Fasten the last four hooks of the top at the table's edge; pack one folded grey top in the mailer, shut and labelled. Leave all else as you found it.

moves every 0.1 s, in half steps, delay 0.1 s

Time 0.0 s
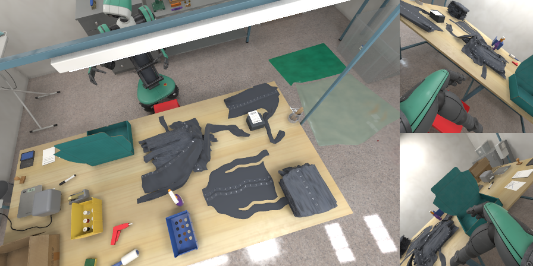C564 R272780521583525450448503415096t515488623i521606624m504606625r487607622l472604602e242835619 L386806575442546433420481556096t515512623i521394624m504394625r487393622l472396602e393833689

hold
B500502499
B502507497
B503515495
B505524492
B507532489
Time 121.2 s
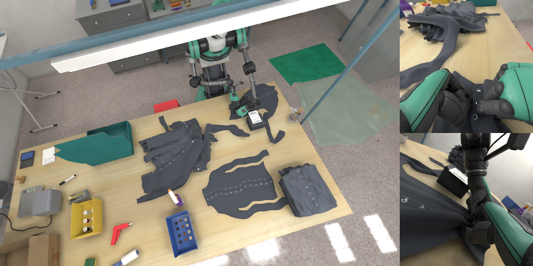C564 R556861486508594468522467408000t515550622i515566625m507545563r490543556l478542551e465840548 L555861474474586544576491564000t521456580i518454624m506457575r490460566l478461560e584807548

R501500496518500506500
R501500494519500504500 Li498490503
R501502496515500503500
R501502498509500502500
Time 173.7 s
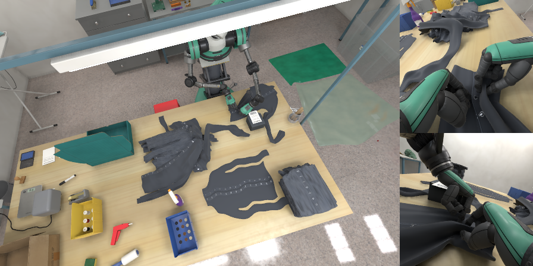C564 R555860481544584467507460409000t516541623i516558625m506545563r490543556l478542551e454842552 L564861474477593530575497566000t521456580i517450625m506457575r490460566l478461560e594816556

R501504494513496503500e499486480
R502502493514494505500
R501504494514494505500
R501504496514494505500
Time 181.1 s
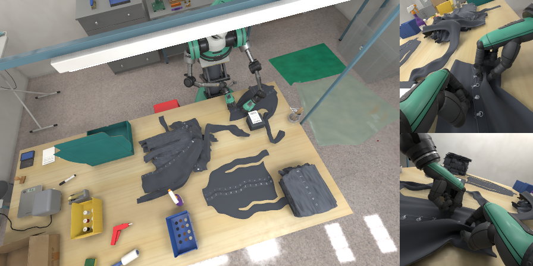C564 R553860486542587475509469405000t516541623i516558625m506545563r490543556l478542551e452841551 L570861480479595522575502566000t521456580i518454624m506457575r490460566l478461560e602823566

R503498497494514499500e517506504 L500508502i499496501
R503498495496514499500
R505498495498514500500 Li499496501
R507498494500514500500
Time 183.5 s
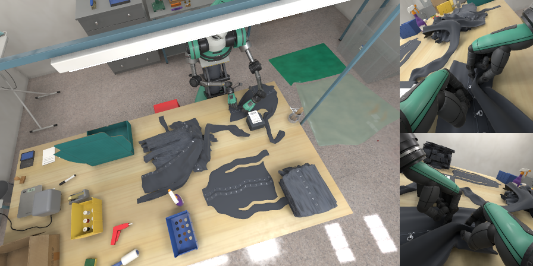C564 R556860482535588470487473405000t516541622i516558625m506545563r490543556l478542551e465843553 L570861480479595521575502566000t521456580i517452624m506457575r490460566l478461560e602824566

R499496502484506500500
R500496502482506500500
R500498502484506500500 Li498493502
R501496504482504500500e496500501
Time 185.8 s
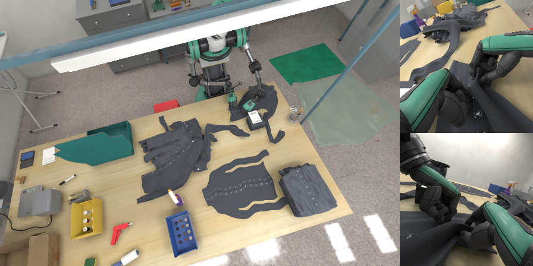C564 R556859483534581452484455412000t516542622i516558625m506545563r490543556l478542551e463844555 L570861480479595522575502566000t521456580i517452624m506457575r490460566l478461560e602823566

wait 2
R500502498504498501500
R501502496510496500500
R501504496512494499500
R501504496510494500500
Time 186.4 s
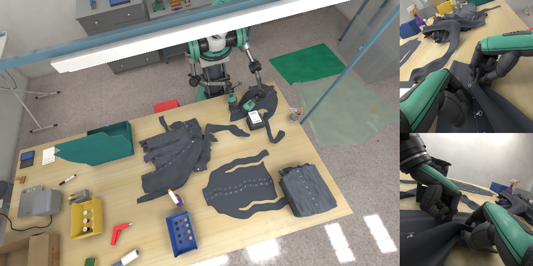C564 R556860483535583456485459410000t516542622i516558625m506545563r490543556l478542551e463844555 L570861480479595522575502566000t521456580i517452625m506457575r490460566l478461560e602823566

R500502498506496501500
R500500498504500501500
hold
hold
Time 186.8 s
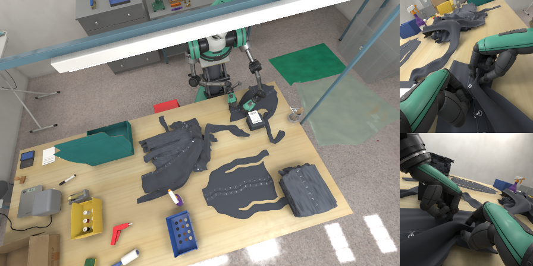C564 R556860483536585460487462408000t516541622i516558625m506545563r490543556l478542551e463844554 L570861480479595522575502566000t521456580i517452624m506457575r490460566l478461560e602823566

R500502500500498500500 Li499492502
R499502502
R497502503500498500500
R497502503500498500500
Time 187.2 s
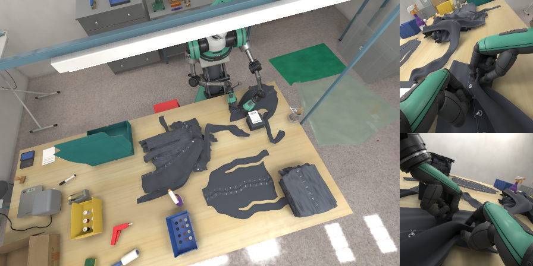C564 R556860483536585461488462408000t516541622i516558625m506545563r490543556l478542551e463844554 L570861480479595522575502566000t521456580i517452624m506457575r490460566l478461560e602823566

R497502503 Li498492502
hold
R500500500
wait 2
R500500500500498500500
R499500502502496500500 Li498491502
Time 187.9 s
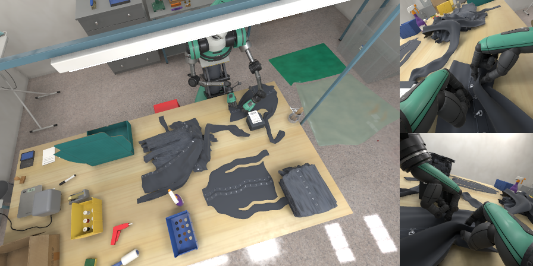C564 R555860484536585461489462408000t516541622i516558625m506545563r490543556l478542551e462844555 L570861480479595522575502566000t521456580i517452624m506457575r490460566l478461560e602823566

R497500505502494501500
R497500505502494501500
R497502503502494500500
R497502503502494500500
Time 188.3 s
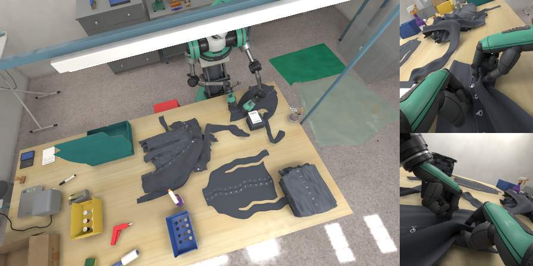C564 R555860485537585463492463407000t516541622i516558625m506545563r490543556l478542551e460844555 L570861480479595522575502566000t521456580i517452624m506457575r490460566l478461560e602823566

Li498490502
hold
hold
R499500502500496500500
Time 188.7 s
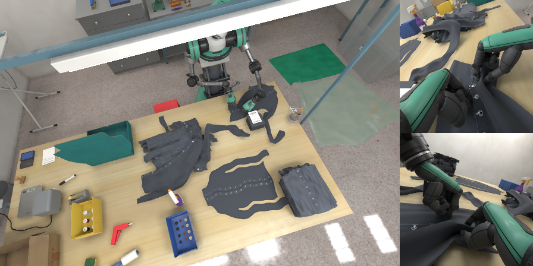C564 R555860485538585465494464407000t516541622i516558625m506545563r490543556l478542551e458844554 L570861480479595522575502566000t521456580i517452624m506457575r490460566l478461560e602823566

R497500505502494500500
R495500505502492501500
R497500505502492501500
R499500502 Li498489503
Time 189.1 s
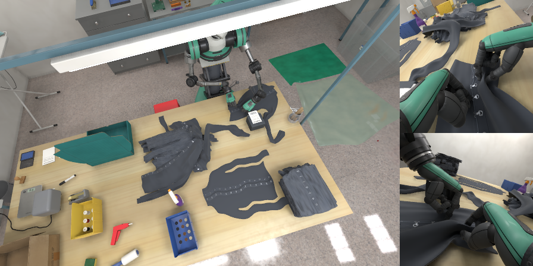C564 R554860486539586467498465406000t516541622i516558625m506545563r490543556l478542551e457844554 L570861480479595522575502566000t521456580i517452624m506457575r490460566l478461560e602823566

hold
Li498490503
hold
hold
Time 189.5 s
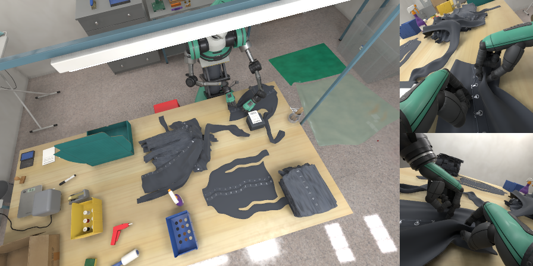C564 R554860487540586468500465406000t516541623i516558625m506545563r490543556l478542551e456843554 L570861480479595522575502566000t521456580i517451625m506457575r490460566l478461560e602823566

R499502502500496500500e490496494 Li498492502
R497502505500494500500 Li498493502
R497500505500492500500 Li499494502
R498500507502492500500
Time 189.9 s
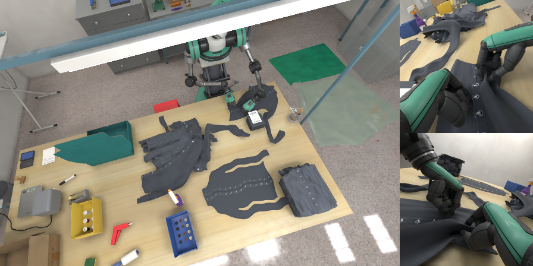C564 R554860487540586468502465406000t516541623i516558625m506545563r490543556l478542551e454843553 L570861480479595522575502566000t521456580i517451625m506457575r490460566l478461560e602823566

hold
hold
hold
R501498496511494502500t504533482
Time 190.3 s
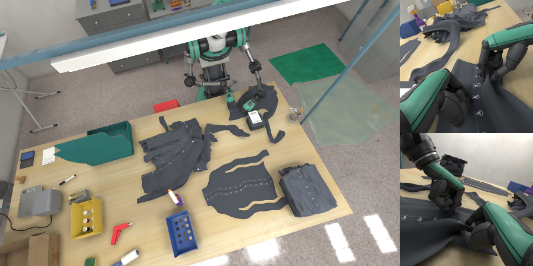C564 R553860488542586470505465406000t516541623i516558625m506545563r490543556l478542551e452843553 L570861480479595522575502566000t521456580i517451625m506457575r490460566l478461560e602823566

R501496494520488505500t503522489i505474487m500500502r500499502l500499501
R500496492515490504500t500498499i501496497m500499504r500498506l501498505 Li499493501
Rt499482501i499513500m500499509r500497507l501497506 Li499494501
Rt499479502i499516501m500499506r500498507l501498506
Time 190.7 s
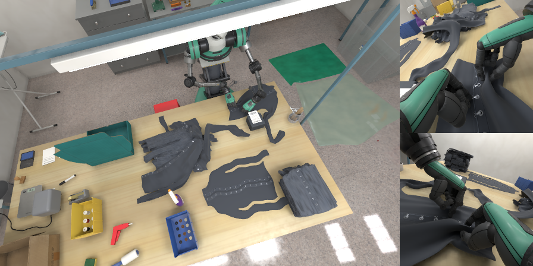C564 R553860488541589480510474404000t516540623i516558625m506545564r490542558l478541552e452841550 L570861480479595522575502566000t521456580i517452625m506457575r490460566l478461560e602823566

Rt499479502i498517501
Rt499484501i499507500m500500502 Li498492502
Rt499487500i500501500m500500504r500500502l500500502
Ri501498500
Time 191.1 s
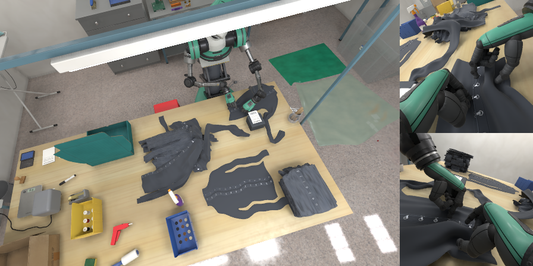C564 R553859487541589480511474404024t516521624i515575625m507544571r490540565l479539558e452841550 L570861480479595522575502566000t521456580i517452624m506457575r490460566l478461560e602823566

L500506500
R500500500507496502500t498493501i500499500 L498496499
R498496499511494503500 L495484495502500500500
R497492497511492503500t498495501 L486480487504500501500
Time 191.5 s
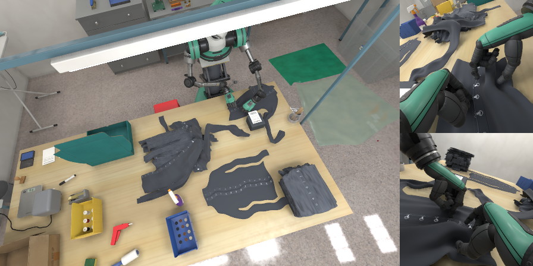C564 R553859487541590484512477404028t516516624i515574625m507544574r490540566l479539560e452840550 L570860480479595522575501566000t521456580i517450625m506457575r490460566l478461560e602823566

R496490499511490503500t498499500 L477482481507500502500i500499500
R493488498513490503500t498501500 L470490478509500504500i500503499
R489488497513492503500t500506500 L468494479511500502500
R484492494509494502500t501507500 L468498479509500502500
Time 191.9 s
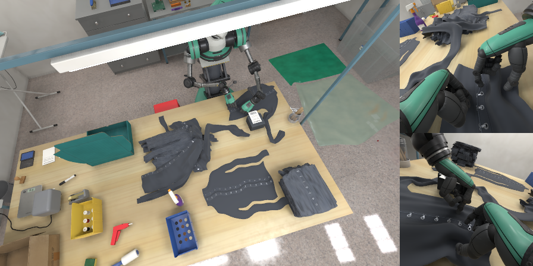C564 R552857487540591494519486403030t514514624i515574625m507544574r490540566l479539560e452838546 L565857477477594527575499566000t521456580i517452624m506457575r490460566l478461560e599820561

R482496494507496502500 L467498481509500502500i500499500
R482500494507496502500 L465500484507500502500
R482500494 L465500484506500501500
R480500495504498501500 L467502483504500501500i500498501
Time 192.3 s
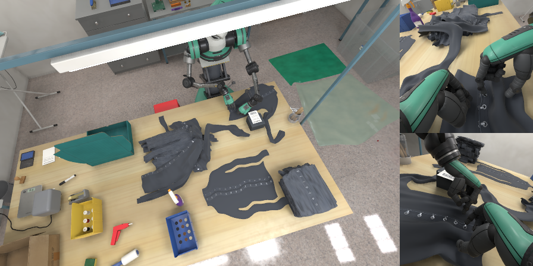C564 R549856486539592499521490403024t515520624i515574625m507544574r490540566l479539560e450837544 L560857474476592532575496566000t521456580i518454624m506457575r490460566l478461560e593816555

R483500496504498501500 L470502485504500501500i500498501
R489500497 L479502491
Re494494493
hold
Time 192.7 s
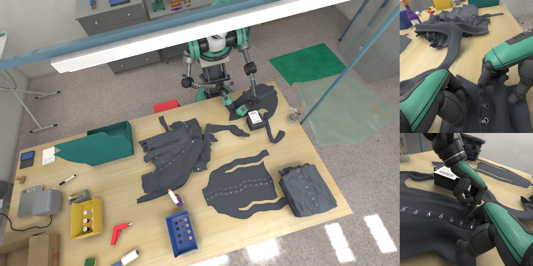C564 R546856486538592502523493403024t515520624i515574625m507544574r490540566l479539560e447836544 L554858471476591535575495566000t521456580i518452625m506457575r490460566l478461560e588812551

hold
R500498502
hold
R500500500
R500510500
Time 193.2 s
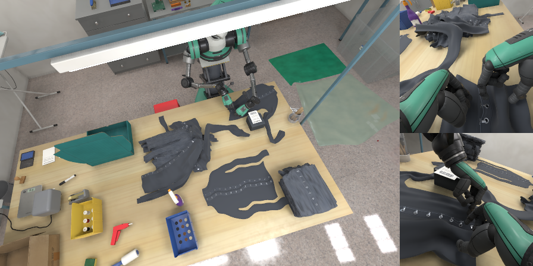C564 R546856486538592502523493403024t515520624i515574625m507544574r490540566l479539560e447835543 L554858471476591535575495566000t521456580i518452625m506457575r490460566l478461560e588812551

R500518500
R500520500
R500514498
R500512500
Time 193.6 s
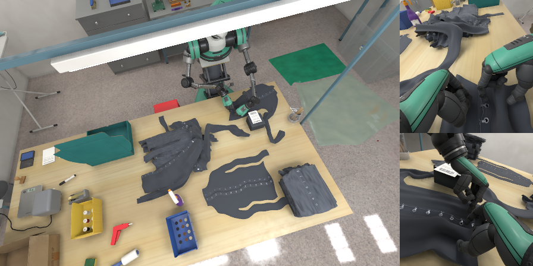C564 R546859485538592502523493403024t515520624i515574625m507544574r490540566l479539560e447836544 L554858471476591535575495566000t521456580i518452625m506457575r490460566l478461560e588812551

R500510500
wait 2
L500500500
Rt500501500
Ri500499500
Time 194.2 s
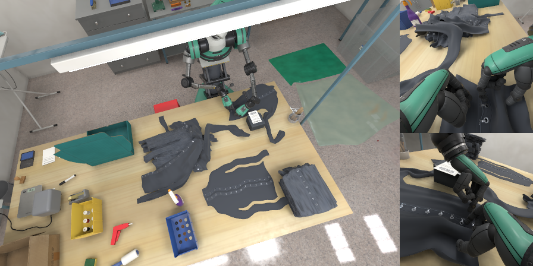C564 R546860485538592502523493403024t515520624i515574625m507544574r490540566l479539560e447836544 L554857471476591535575495566000t521456580i518452625m506457575r490460566l478461560e588812551

Rt500510498i501489498m500500499r500500499l500500499
Rt501522494i503477494m500500497r500500497l501500497
R501506498t503534488i505467487
Rt503532487i505470486m500500497r500500497l501501497
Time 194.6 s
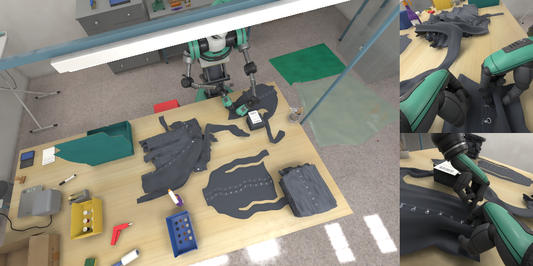C564 R546861485538592502523493403001t516534621i517558622m507544572r490540564l479539558e447836544 L554858471476591535575495566000t521456580i518452625m506457575r490460566l478461560e588812551

R501500498t502526489i504477489m500500497r500500497l501501497
Rt502524490i504478490m500500497r500500497
R500500498t503527487i505474487m500500497r500500497l500500498
R501500496t503526488i505474487m500500497r500500497l500500498
